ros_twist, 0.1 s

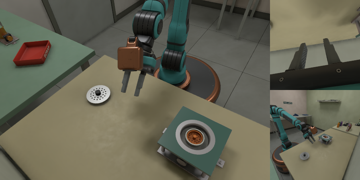R 541 325 96, 61 42 -67, -56 83 1, 37. Camera 716 705 559, -30 -60 -74, -85 52 -7

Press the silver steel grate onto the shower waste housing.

twist: {linear: {x: 0.081, y: -0.217, z: -0.047}, angular: {x: -0.01, y: 0.00, z: -0.37}}
gripper: {position: 0.037}
